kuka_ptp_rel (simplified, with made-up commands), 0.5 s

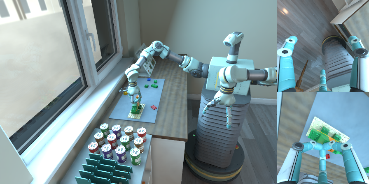R joints -24 127 -10 82 -67 74 -46, 405 -598 114, 0 0 -100, -98 -20 0, 0, tips 0 -8 133, 6 3 134, -6 3 134. L joints 118 6 -98 72 -100 115 -63, 510 -16 240, 0 0 -100, 0 -100 0, 142, tips 0 82 147, 71 -41 147, -71 -41 147. Torso joints 232. Base. Camera 1325 -52 841, -75 -41 -51, -44 89 -7

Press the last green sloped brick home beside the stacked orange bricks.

R: PTP_REL {A1 -0.35, A2 -0.19, A3 0.14, A4 0.24, A5 -0.07, A6 -0.55, A7 0.46}
R: GRIP(0.4)
